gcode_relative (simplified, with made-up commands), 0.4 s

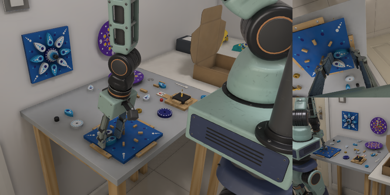R 385 149 39, 26 1 -97, -6 100 -1, 56. Camera -173 578 562, 60 -64 -48, -72 -70 2

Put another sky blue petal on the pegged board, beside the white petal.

G91 G1 X0.0 Y0.0 Z9.0 A0.0 B0.0 C0.0 S64.7
